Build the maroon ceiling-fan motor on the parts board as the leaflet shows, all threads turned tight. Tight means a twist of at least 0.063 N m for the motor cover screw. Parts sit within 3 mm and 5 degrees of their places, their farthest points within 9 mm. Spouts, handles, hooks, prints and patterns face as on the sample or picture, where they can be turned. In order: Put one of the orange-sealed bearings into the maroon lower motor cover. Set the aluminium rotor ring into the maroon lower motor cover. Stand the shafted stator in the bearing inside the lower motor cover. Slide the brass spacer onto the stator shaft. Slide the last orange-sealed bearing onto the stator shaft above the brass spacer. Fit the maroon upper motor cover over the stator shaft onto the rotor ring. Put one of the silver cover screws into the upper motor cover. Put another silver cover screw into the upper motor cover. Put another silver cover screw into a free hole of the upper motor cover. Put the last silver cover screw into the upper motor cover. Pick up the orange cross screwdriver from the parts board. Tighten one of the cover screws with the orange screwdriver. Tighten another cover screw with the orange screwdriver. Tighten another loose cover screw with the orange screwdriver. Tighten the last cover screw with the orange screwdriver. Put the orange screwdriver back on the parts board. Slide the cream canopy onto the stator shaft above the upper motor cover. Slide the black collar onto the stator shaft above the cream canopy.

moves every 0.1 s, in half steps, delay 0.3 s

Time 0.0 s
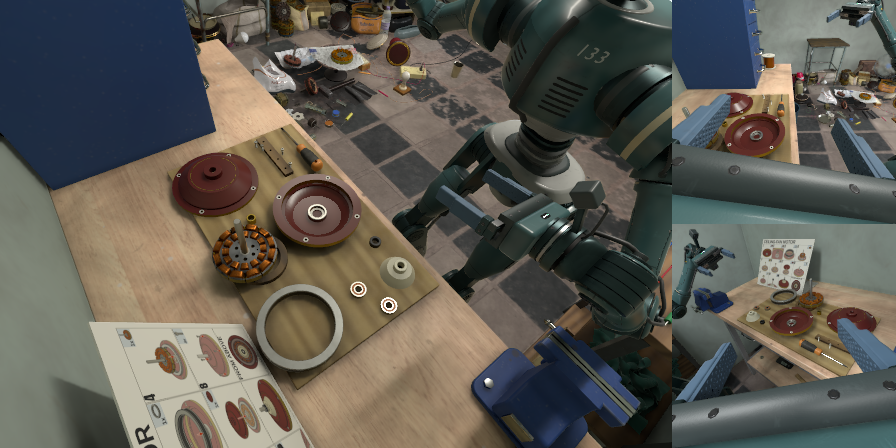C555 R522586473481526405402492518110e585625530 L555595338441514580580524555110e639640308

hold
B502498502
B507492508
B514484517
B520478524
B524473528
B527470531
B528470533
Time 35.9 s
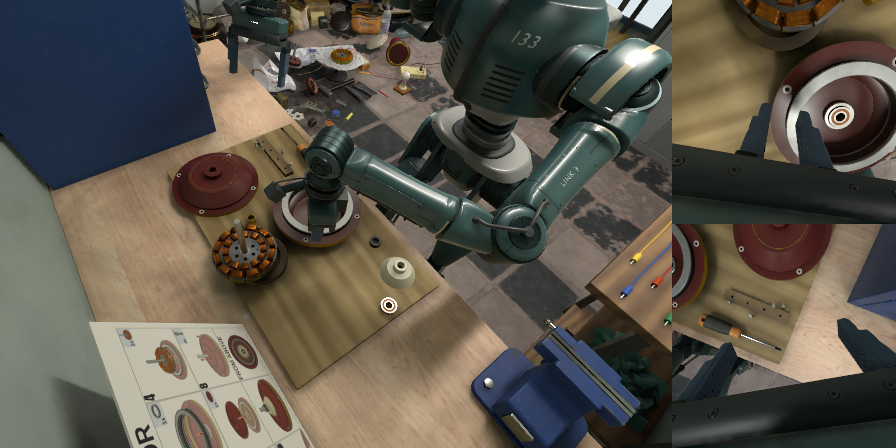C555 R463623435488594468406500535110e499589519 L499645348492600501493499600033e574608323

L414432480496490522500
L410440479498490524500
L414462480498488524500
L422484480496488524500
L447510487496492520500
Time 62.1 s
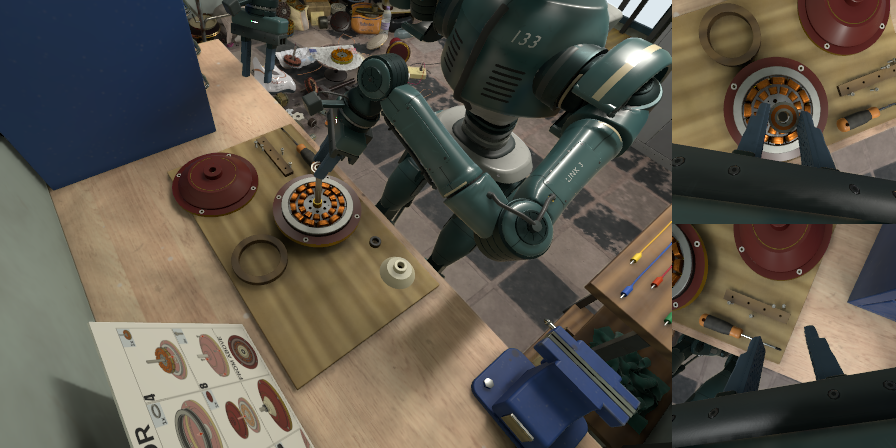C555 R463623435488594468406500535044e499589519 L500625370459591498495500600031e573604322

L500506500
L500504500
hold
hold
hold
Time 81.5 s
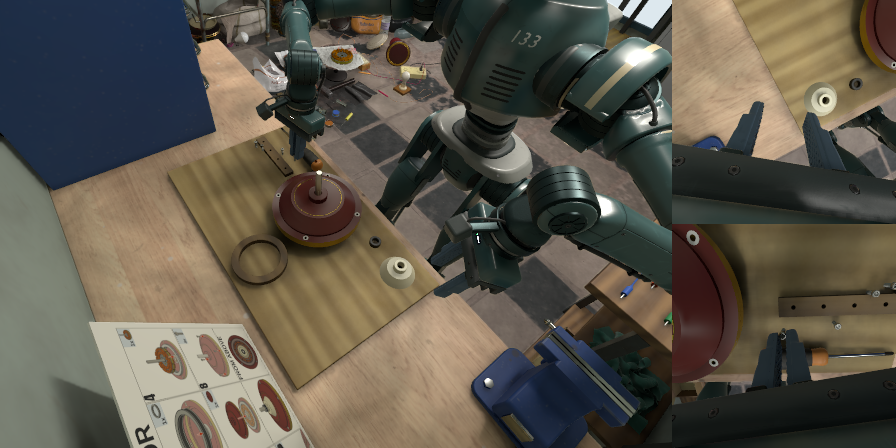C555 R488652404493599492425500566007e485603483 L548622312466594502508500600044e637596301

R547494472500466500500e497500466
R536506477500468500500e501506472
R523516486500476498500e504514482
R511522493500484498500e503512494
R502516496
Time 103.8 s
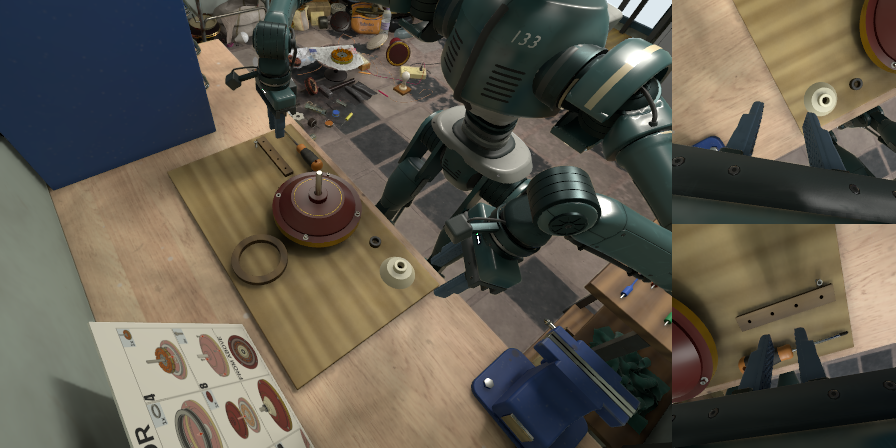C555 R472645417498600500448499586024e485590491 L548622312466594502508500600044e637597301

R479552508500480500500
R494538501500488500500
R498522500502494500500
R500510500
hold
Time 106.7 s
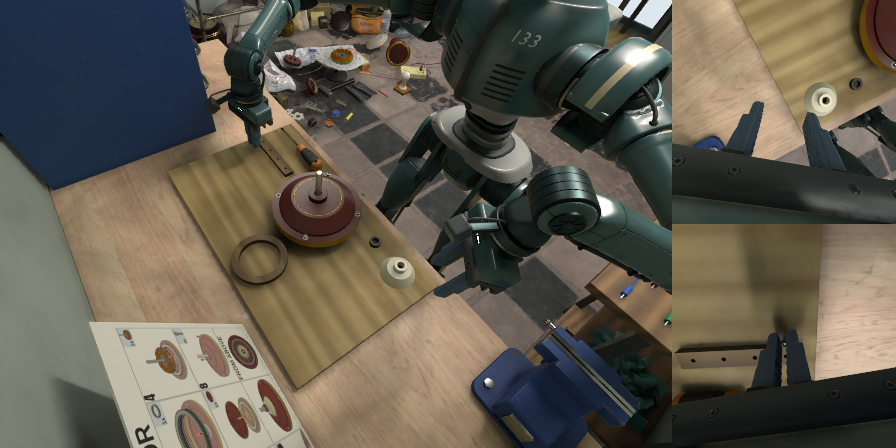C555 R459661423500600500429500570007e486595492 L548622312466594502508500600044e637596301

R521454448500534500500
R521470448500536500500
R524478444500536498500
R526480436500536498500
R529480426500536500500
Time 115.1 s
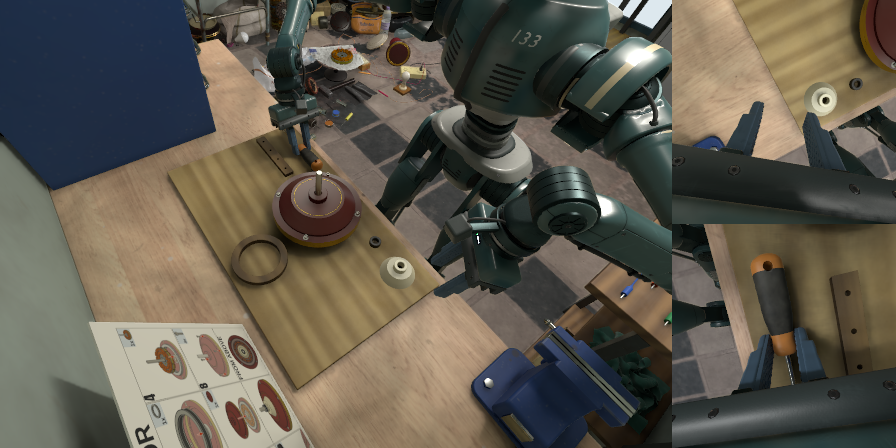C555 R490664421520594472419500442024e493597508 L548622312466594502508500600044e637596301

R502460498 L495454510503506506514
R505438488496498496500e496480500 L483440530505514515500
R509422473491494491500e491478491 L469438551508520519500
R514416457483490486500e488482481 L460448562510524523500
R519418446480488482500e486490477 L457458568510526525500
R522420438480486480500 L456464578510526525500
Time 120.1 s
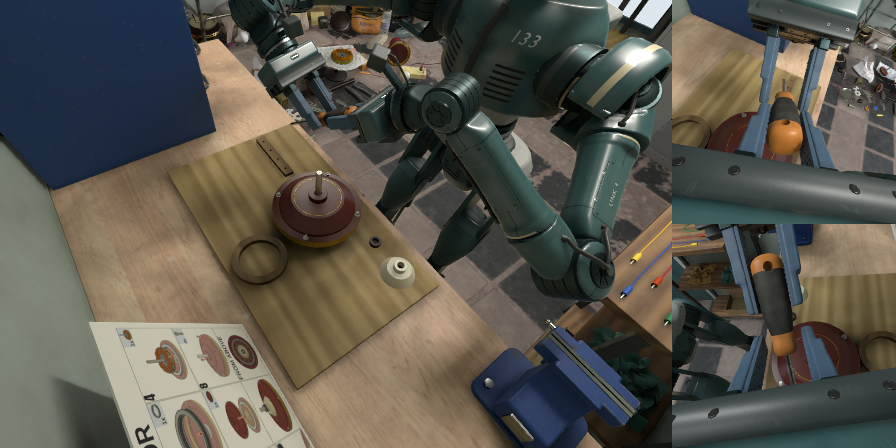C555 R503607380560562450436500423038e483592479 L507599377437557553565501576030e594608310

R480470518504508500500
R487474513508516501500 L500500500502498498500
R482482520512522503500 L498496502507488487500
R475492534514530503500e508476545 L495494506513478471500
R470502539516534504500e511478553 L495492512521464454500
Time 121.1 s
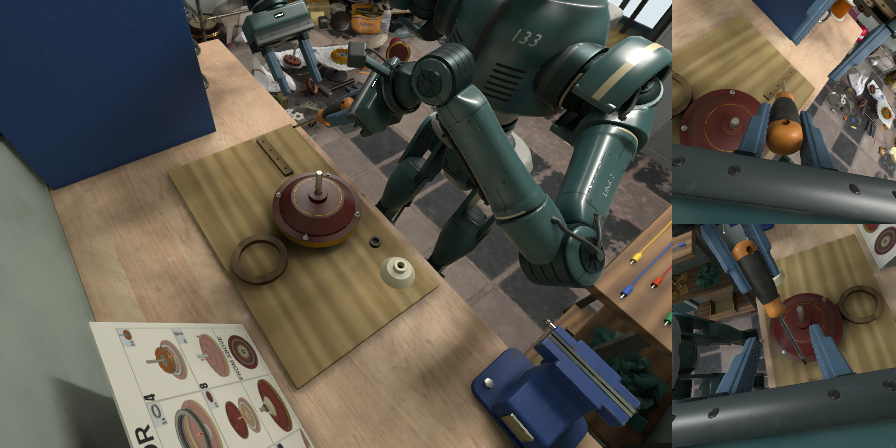C555 R491599393541572444416506447054e485583493 L506597379445569546537470588030e585601312

R463534553516534504500 L509508515515430449500
R463534555518534504500 L508514517511428451500
R462534557518532506500 L506518517506426454500
R462532557516532506500 L504520518504424458500e469462529
R465532553516534504500 L502526520500422460500e471456533
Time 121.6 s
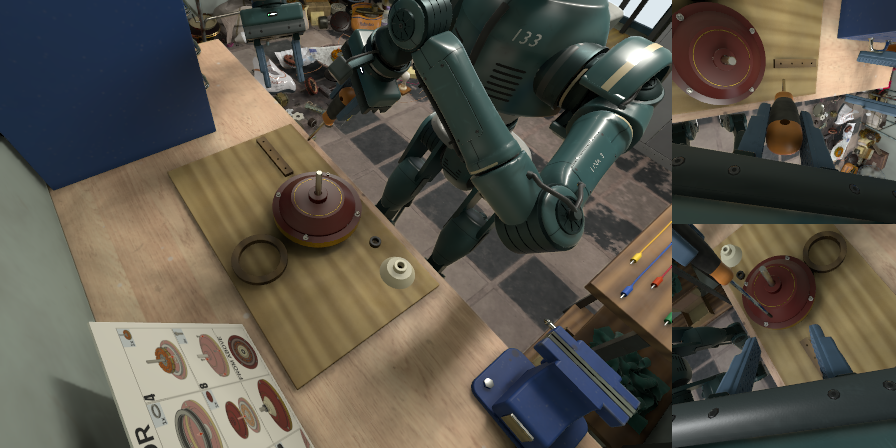C555 R481607407520581445403509478054e491583506 L508598383463587532460454580030e573590319

R465530549516534504500 L498530520496420463500e472452535
R467526547516534504500 L492534521493418467500e472456541
R472524543516532504500 L488536521491422471500e471458547
R476522540516528504500 L488532517490438479500e476466544
R476520536512522503500 L489522513491454487500e480482536
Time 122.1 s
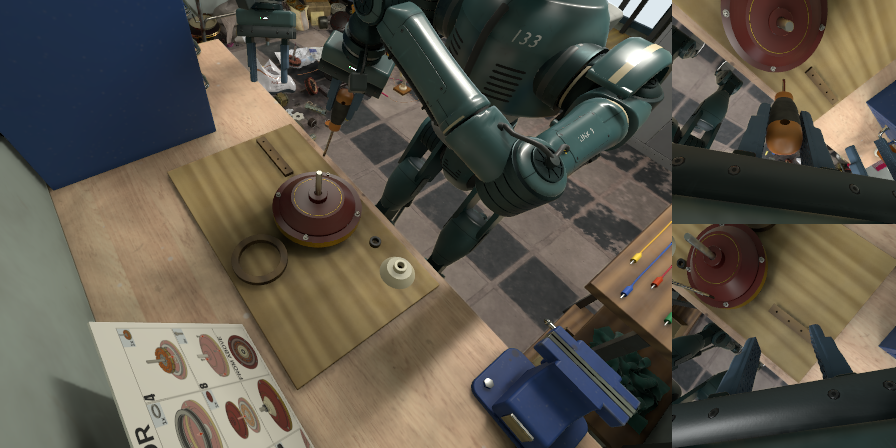C555 R471616422500590456401506511054e496583515 L509605388485598513405482526030e564579329

R479516530506512503500 L493512507495474493500e488496521
R483514527 L498504502e495500508
R492508515 Le498502502
R500504504500500500500
hold
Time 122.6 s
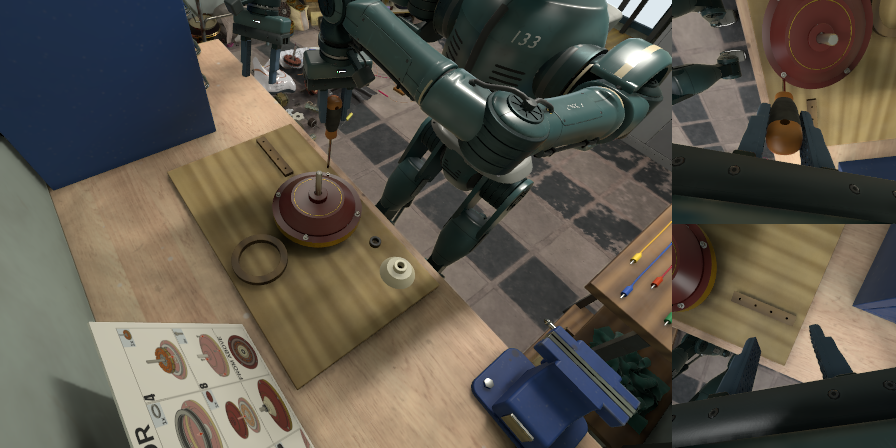C555 R464621433488594468406500534054e499583519 L506613393499600501403499475030e558572339

L500500500500500498500
hold
L500500500500500500500
L500502500
L500510500
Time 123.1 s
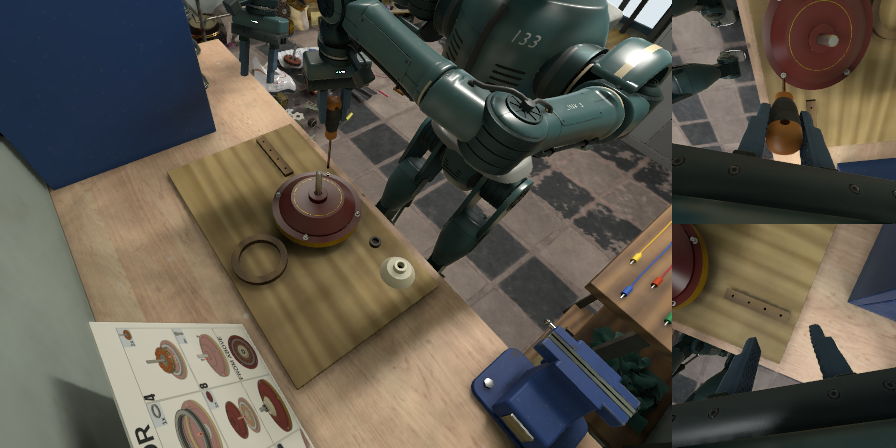C555 R463623435488594468406500535054e500583520 L506613392499600501403500475030e558572339

L500520500
L500526500
L500526500500508500500
L500516500500546500500
L500510502502586500500
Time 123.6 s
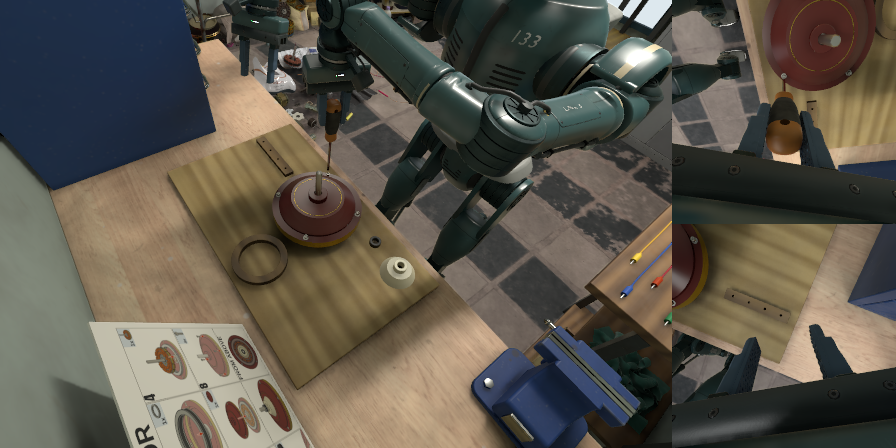C555 R463623435488594468406500534054e500583520 L506615393499600501403500475030e558574339

L500510500502604500500
L500510500502610500500
R498500500 L500510502500610502500
L498510502500610502500
L498510500502610500500
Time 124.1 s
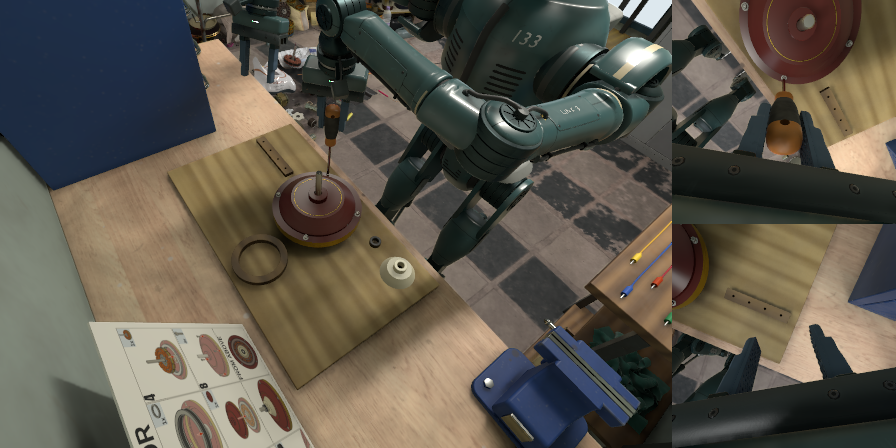C555 R463622435488594468406500534054e500583520 L506617392500600501404499528030e558575338

L498510500502610500500
L498510500502610502500
L498510502502610502500
L498510502502610502500
L498510502502610502500
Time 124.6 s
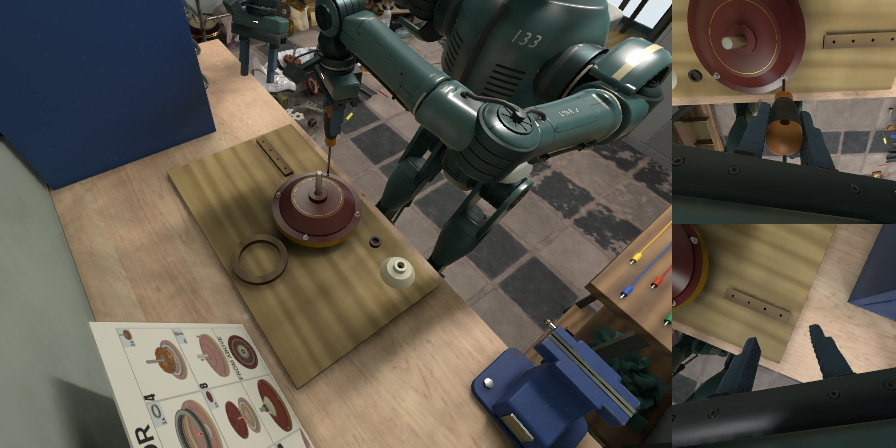C555 R463622435488594468406500534054e500583520 L506617392500600501476500597030e557576339

L498510502502610502500
L498510502502602502500
L498510502502564500500
hold
hold
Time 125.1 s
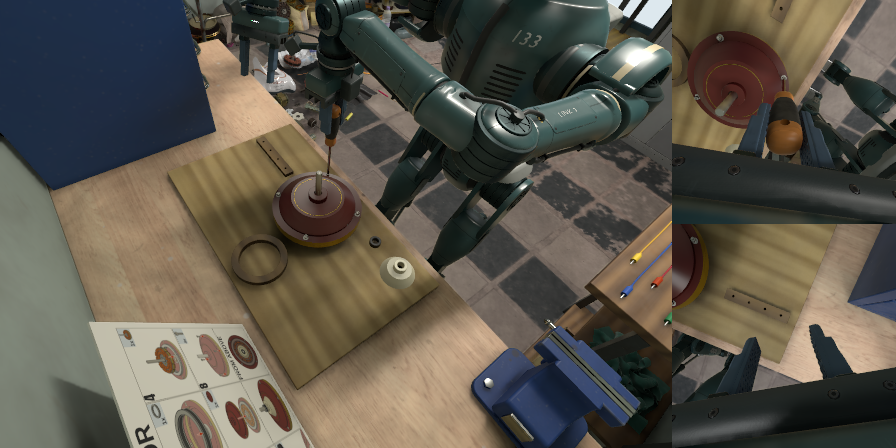C555 R463622435488594468406500534054e500583520 L506617392500600500571500570030e557577339

hold
L500506498504542502500
L500504498504584502500
L500504498502596502500
L500504500500596502500
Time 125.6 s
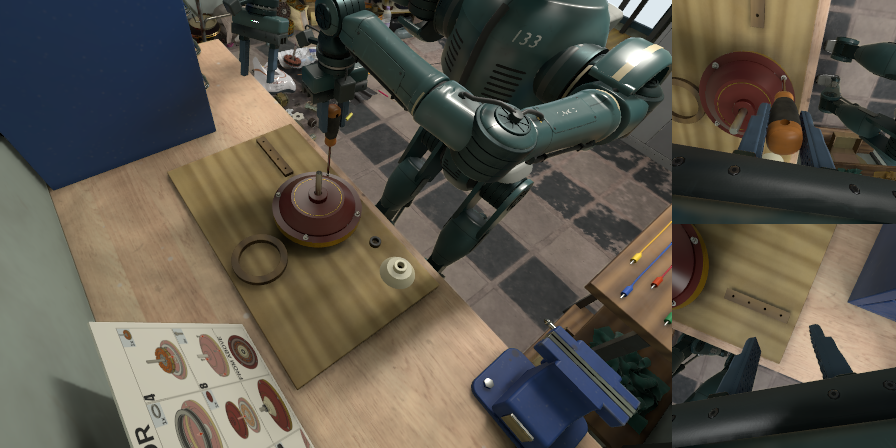C555 R463622435488594468406500534054e500583520 L506617392500600499588500548030e557577339

L498504500500598502500
L498504500500598502500
L498504500500596502500
L498504500500598502500
L498504500500598502500
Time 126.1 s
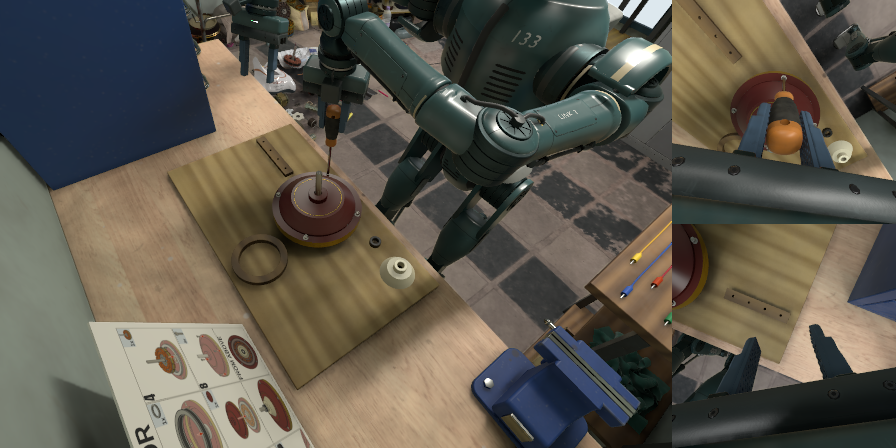C555 R463622435488594468406500534054e500583520 L506617392499600500594501465030e558577338

L498504500500598502500
L498504500500598502500
L498504500500596502500
L500504500502596502500
L500502500502590502500
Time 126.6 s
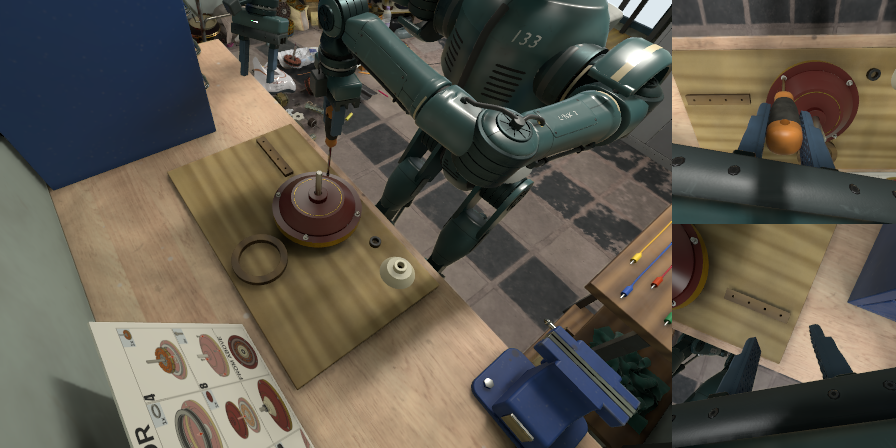C555 R463622435488594468406500534054e500583520 L506617392499600500528501404030e558578338

L500498502500552502500
L498492502500506500500e502486500
L498492502500454500500e504476498
L500496500500412500500e504484496
L502498498502396498500
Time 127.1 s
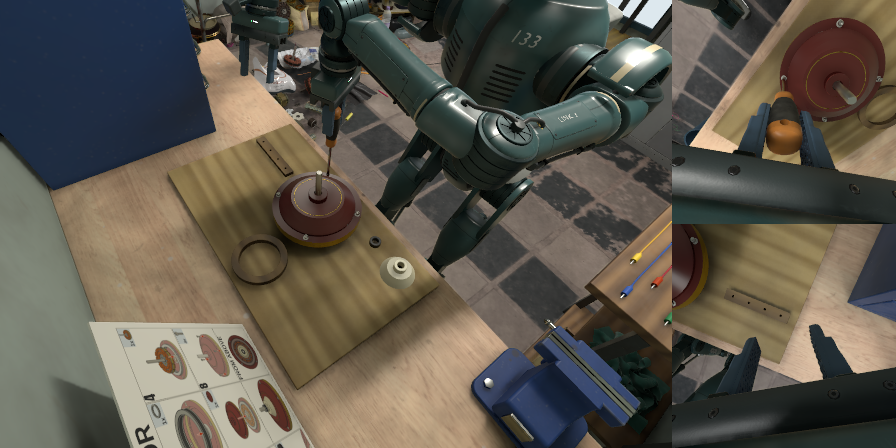C555 R463622435488594468406500534054e500583520 L506617392498600501453500412030e558578338

L500500498502394498500
L500500500500394498500
L500500500500394498500
L500500500500394498500
L500498500500394498500
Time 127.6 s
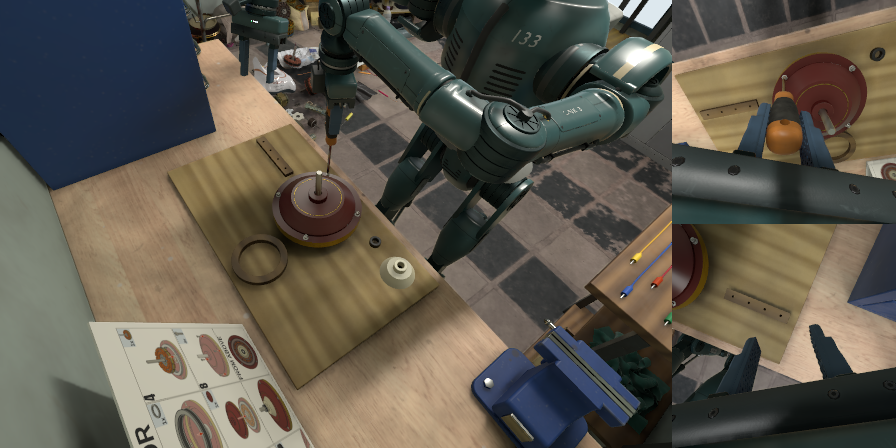C555 R463622435488594468406500534054e500583520 L506616392498600501527502404030e558575337

L500498500500394498500
L500500500500394498500
L500502500500394498500
L500500500500394500500
L500498500500394500500
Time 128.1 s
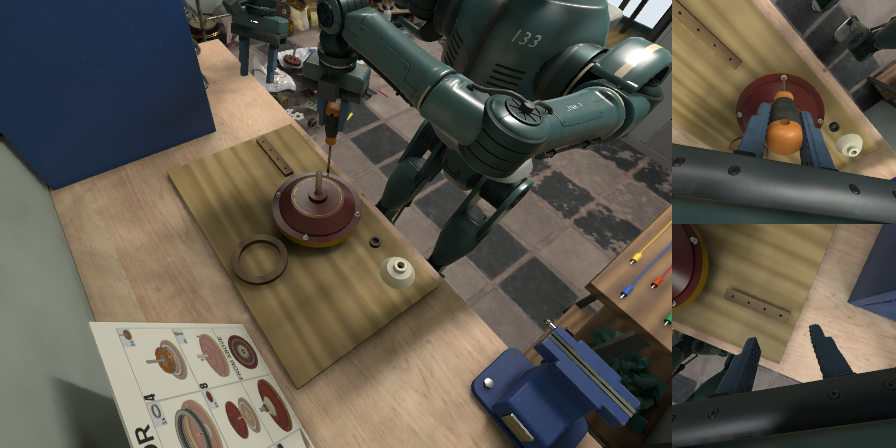C555 R463622435488594468406500534054e500583520 L506616392499600500596501472030e558573338

L500498500500394498500
L500500500500394498500
L502500502500394498500
L502500500500394498500e504482500
L500500500500394498500
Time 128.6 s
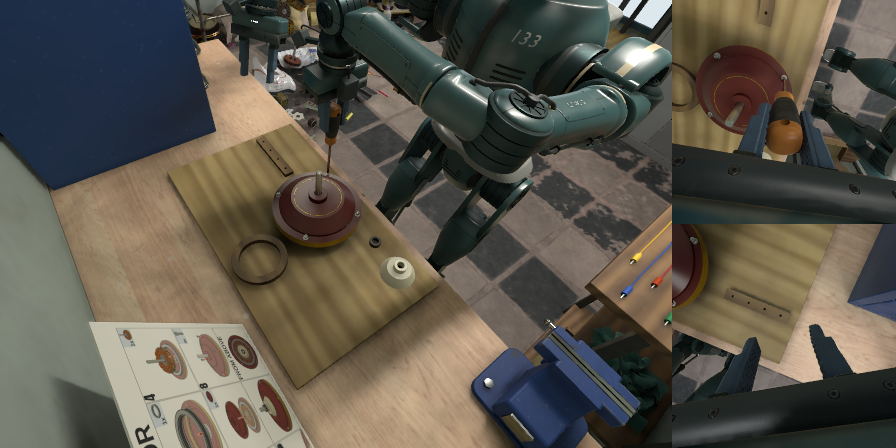C555 R463622435488594468406500534054e500583520 L506616392500600501574499567030e559571338

L500500500500394498500
L500500500500394498500
L500500500500394498500
L500498500500394498500
L500498500500394498500
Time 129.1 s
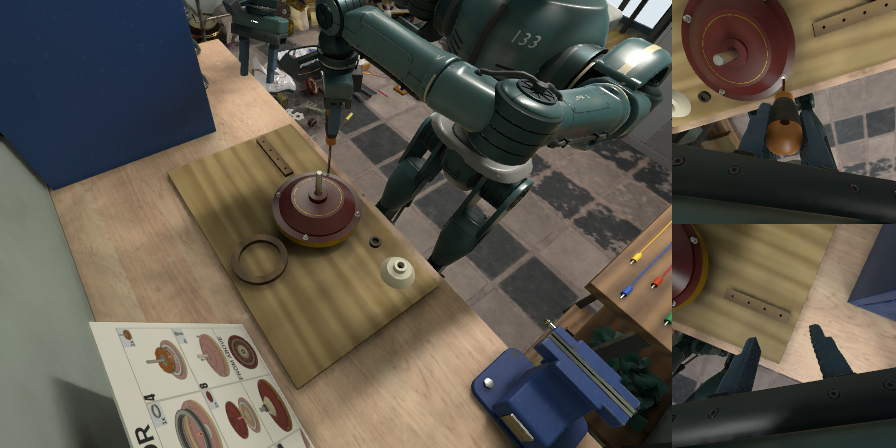C555 R463622435488594468406500535054e500584520 L506616392500600502482498598030e560567338

L500500500500400498500
L500500500500438500500
L500500500500480500500
hold
hold
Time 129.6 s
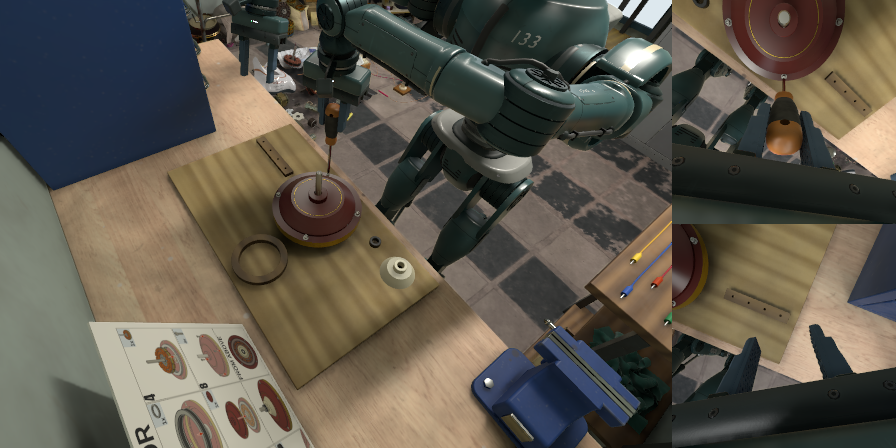C555 R463622435488594468406500534054e500584520 L506616392500600503407499538030e561563338

L500506500
L500510498500506500500
L500508498500544502500
L500502500500586502500
L500502500500604502500
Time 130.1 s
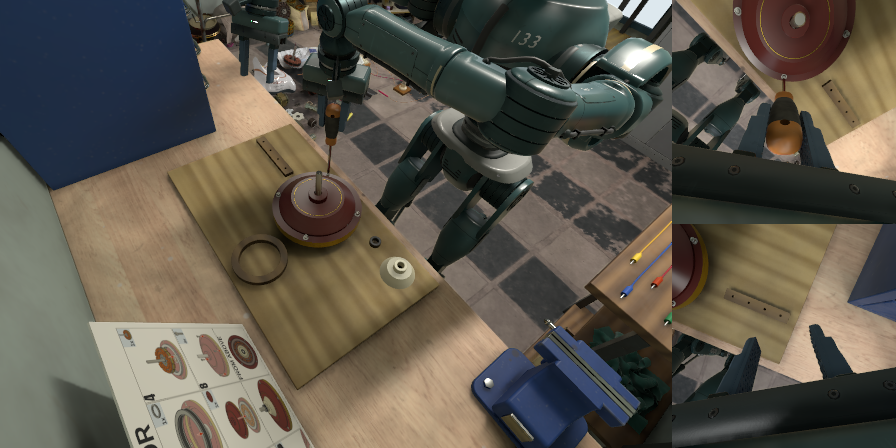C555 R463622435488594468406500534054e500584520 L506617392499600503404498529030e561563338

L500502500500606500500
L500502500500608502500
L500502500500608502500
L500502500500606502500
L500502500500606502500
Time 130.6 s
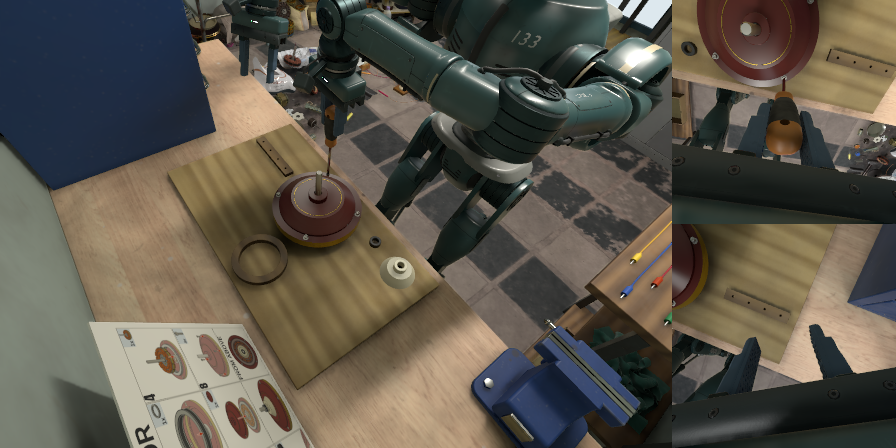C555 R463623435488594468406500534054e500584520 L506617392500600502449498586030e560566338

L500502500500606502500
L500502500500606502500
L500502500500606500500
L498502498500608500500
L500502498500608502500
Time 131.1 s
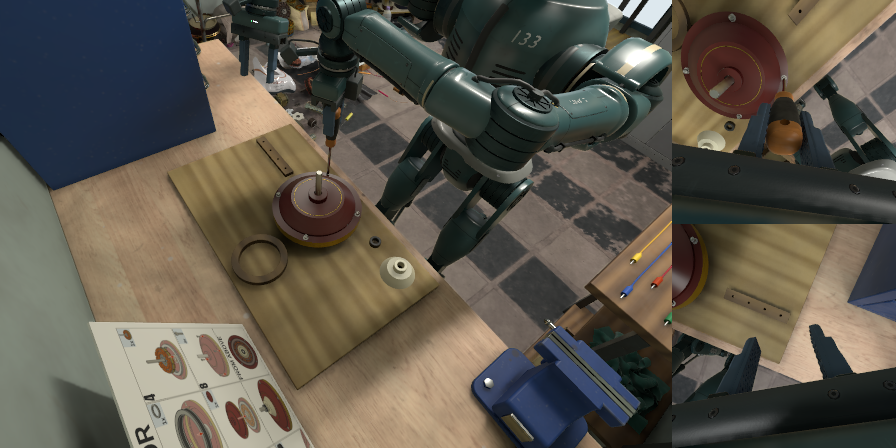C555 R463622435488594468406500534054e500584520 L506618392500600501547499588030e559570338

L500502498500606502500
L500502500500606502500
L498502500498606502500
L498502500498606502500
L498502498500606502500
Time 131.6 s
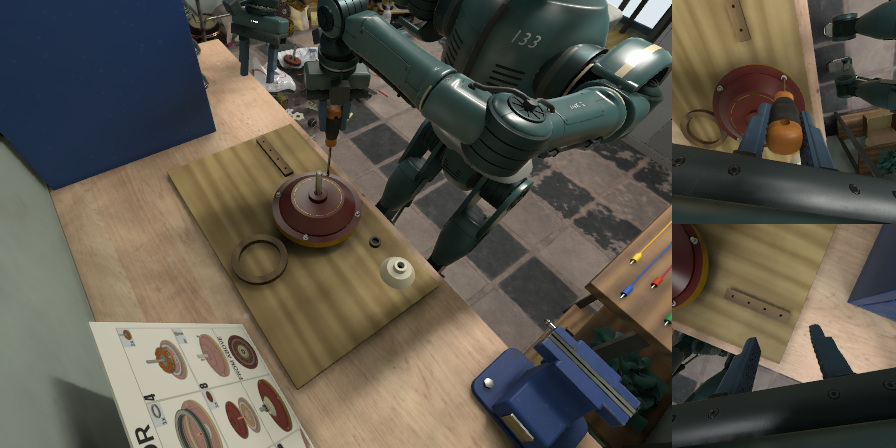C555 R463622435488594468406500534054e500584520 L506618392499600501600501505030e559572338

L500502498500606502500
L500502500500606502500
L498502500500606502500
L498502500500606502500
L500502500500606502500
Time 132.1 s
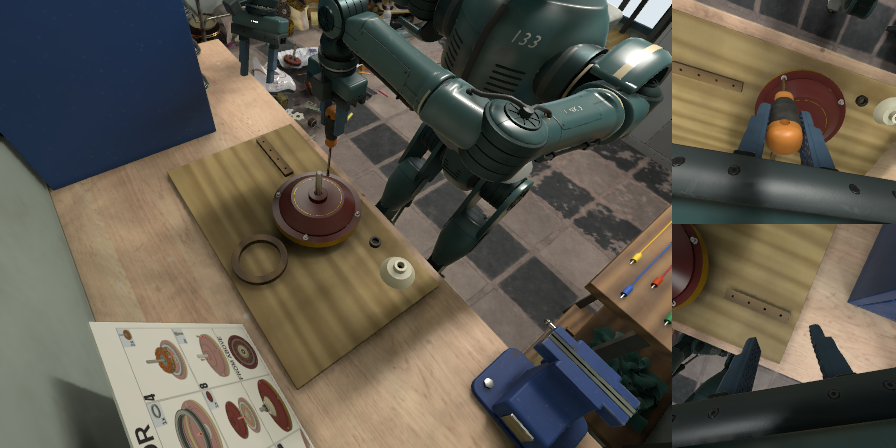C555 R463622435488594468406500534054e500584520 L506618392499600501557502418030e559574337

L500502500500598504500
L500498500500558502500
L498492500500506500500
L498492500500452500500
L500496500500412500500
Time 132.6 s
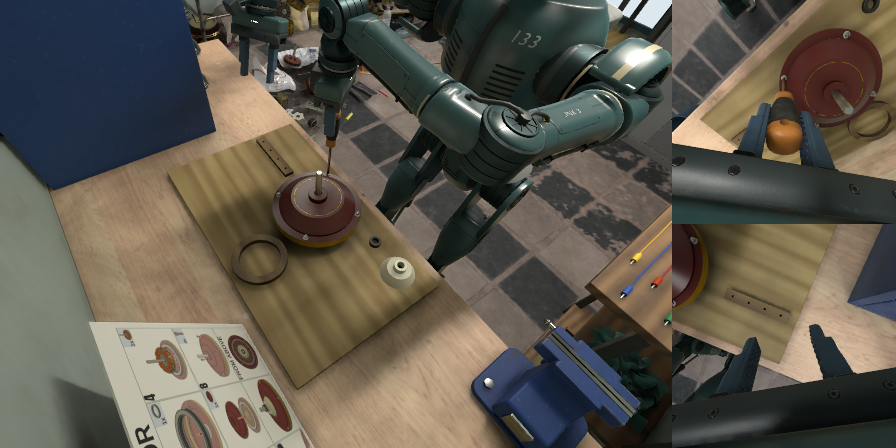C555 R463622435488594468406500534054e500584520 L506618392498600502462501407030e559576337

L502498500500396498500
L500498500500394498500
L500500500500394498500
L500500500500394498500
L500500500500394498500
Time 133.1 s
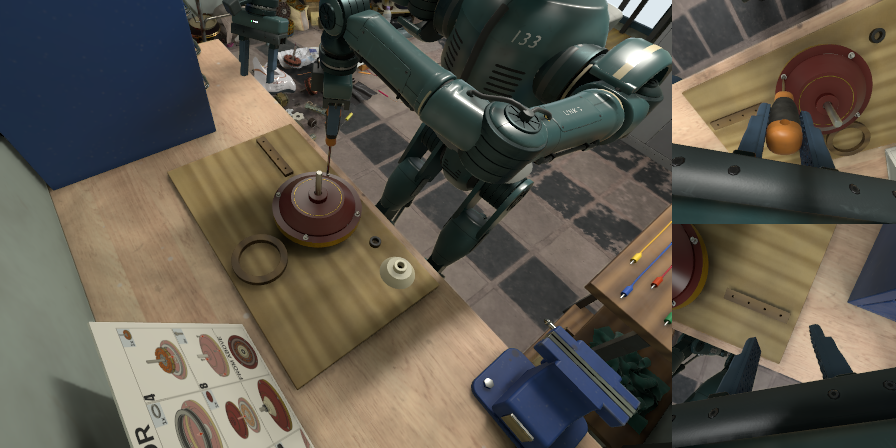C555 R463622435488594468406500534054e500584520 L506616392498600501510501400030e559574337

L500500500500394500500
L500500500500394500500
L500498500502394498500
L500498500502394498500
L500500500500394498500
